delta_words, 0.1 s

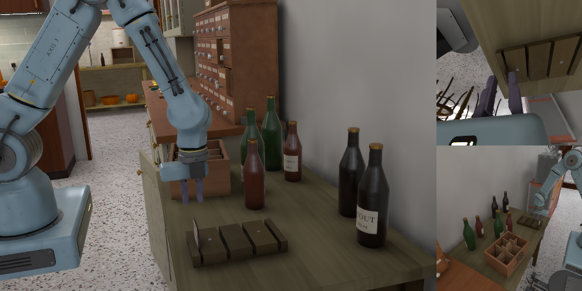R -69 350 819, 1 100 0, 98 -1 22, 21. Base. Camera 467, -2 27 96, 100 6 0

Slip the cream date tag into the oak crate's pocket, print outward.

R down 9 near 34 cw 1
